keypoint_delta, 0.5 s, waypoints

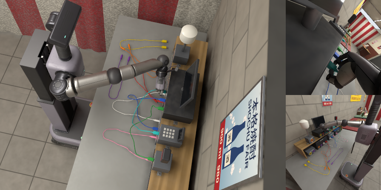R 225 1594 759, 11 99 -10, -21 -8 -97, 4, tips 14 28 90, 15 50 91, 5 38 53, -9 36 47. Base. Camera 1816, 6 91 42, 100 -7 0

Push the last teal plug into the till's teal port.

R501499493501499510503502518t505525481i506475480m500500500r500501500 B500500500
